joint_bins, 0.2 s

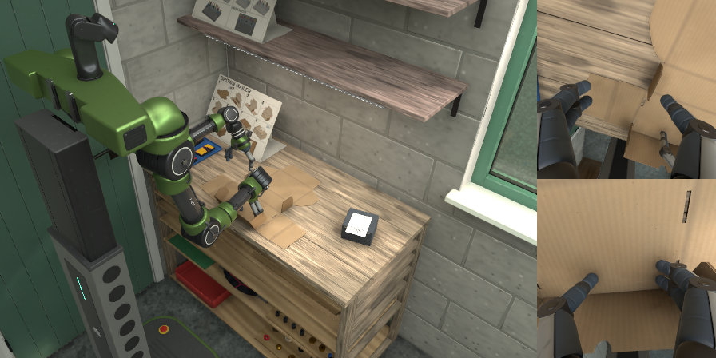R joints -9 10 84 39 -85 101, 523 -84 879, 1 -1 -100, -6 -100 1, 80, tips 0 -49 146, 12 48 147, -12 48 147. L joints -8 31 69 31 -87 108, 660 101 973, 2 12 -99, 16 -98 -12, 96, tips 0 57 145, 12 -56 147, -12 -56 146. Torso joints 741. Camera -544 -1165 2274, 58 53 -62, 67 -74 0

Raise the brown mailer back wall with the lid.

128 128 128 128 128 128 161 128 128 128 128 128 128 128 128 128 126 142 101 142 127 108 153 128 122 128 128 134 128 128 135 128 128
